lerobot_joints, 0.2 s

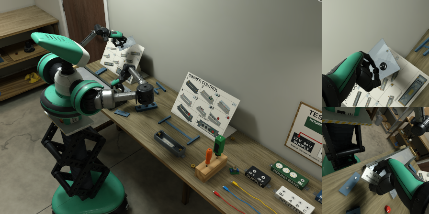R joints 97 40 -96 113 116 -69 -54, 334 -26 1006, 4 -13 -99, -53 84 -13, 35, tips 15 21 124, 24 71 125, 6 71 125, -10 43 56, -22 42 51. L joints 54 48 -20 102 52 -75 4, 599 279 1166, 35 3 -94, -88 34 -32, 10, tips 17 -29 108, 18 -63 108, 6 -45 63, -10 -43 56, -22 -42 51. Torso joints 303. Base. Camera -596 -1443 2232, 53 57 -62, 74 -67 2
{"right_j1.pos": 97.3, "right_j2.pos": 39.7, "right_j3.pos": -95.6, "right_j4.pos": 113.5, "right_j5.pos": 115.6, "right_j6.pos": -68.7, "right_j7.pos": -53.7, "right_grip.pos": 37, "right_thumb_x.pos": 15.2, "right_thumb_y.pos": 20.9, "right_thumb_z.pos": 124.2, "right_index_x.pos": 23.5, "right_index_y.pos": 71.1, "right_index_z.pos": 125.3, "right_middle_x.pos": 6.4, "right_middle_y.pos": 71.1, "right_middle_z.pos": 125.3, "right_ring_x.pos": -10.2, "right_ring_y.pos": 43.4, "right_ring_z.pos": 55.8, "right_little_x.pos": -22.0, "right_little_y.pos": 41.9, "right_little_z.pos": 50.9, "left_j1.pos": 54.5, "left_j2.pos": 47.6, "left_j3.pos": -20.2, "left_j4.pos": 102.5, "left_j5.pos": 52.1, "left_j6.pos": -75.4, "left_j7.pos": 3.7, "left_grip.pos": 11, "left_thumb_x.pos": 17.4, "left_thumb_y.pos": -28.6, "left_thumb_z.pos": 107.9, "left_index_x.pos": 18.3, "left_index_y.pos": -62.9, "left_index_z.pos": 108.4, "left_middle_x.pos": 6.1, "left_middle_y.pos": -44.8, "left_middle_z.pos": 62.6, "left_ring_x.pos": -9.9, "left_ring_y.pos": -43.0, "left_ring_z.pos": 55.9, "left_little_x.pos": -21.7, "left_little_y.pos": -41.7, "left_little_z.pos": 50.7, "t1.pos": 302.5, "forward.pos": 0.0, "left.pos": 0.0, "turn_left.pos": 0.0}

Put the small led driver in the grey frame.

{"right_j1.pos": 98.8, "right_j2.pos": 37.8, "right_j3.pos": -97.8, "right_j4.pos": 114.8, "right_j5.pos": 111.5, "right_j6.pos": -62.0, "right_j7.pos": -41.7, "right_grip.pos": 21, "right_thumb_x.pos": 16.3, "right_thumb_y.pos": 37.1, "right_thumb_z.pos": 120.7, "right_index_x.pos": 22.5, "right_index_y.pos": 61.8, "right_index_z.pos": 123.4, "right_middle_x.pos": 6.1, "right_middle_y.pos": 62.7, "right_middle_z.pos": 122.9, "right_ring_x.pos": -10.3, "right_ring_y.pos": 43.7, "right_ring_z.pos": 55.5, "right_little_x.pos": -21.3, "right_little_y.pos": 41.0, "right_little_z.pos": 51.5, "left_j1.pos": 54.4, "left_j2.pos": 47.6, "left_j3.pos": -20.1, "left_j4.pos": 102.6, "left_j5.pos": 52.1, "left_j6.pos": -75.4, "left_j7.pos": 3.7, "left_grip.pos": 0, "left_thumb_x.pos": 21.1, "left_thumb_y.pos": -53.7, "left_thumb_z.pos": 92.8, "left_index_x.pos": 22.9, "left_index_y.pos": -39.9, "left_index_z.pos": 91.6, "left_middle_x.pos": 6.1, "left_middle_y.pos": -44.0, "left_middle_z.pos": 63.2, "left_ring_x.pos": -10.2, "left_ring_y.pos": -42.6, "left_ring_z.pos": 56.0, "left_little_x.pos": -21.0, "left_little_y.pos": -40.9, "left_little_z.pos": 51.4, "t1.pos": 302.5, "forward.pos": 0.0, "left.pos": 0.1, "turn_left.pos": 0.0}
